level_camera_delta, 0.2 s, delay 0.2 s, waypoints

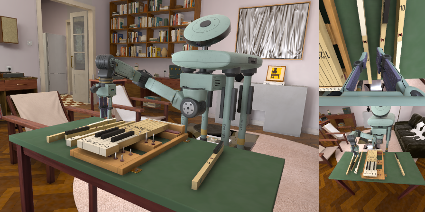R -241 248 1065, 2 100 0, -80 1 59, 24. Base. Camera 1229, 1 18 98, 100 -4 0

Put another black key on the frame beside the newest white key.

R472529520500501502500 B500500500
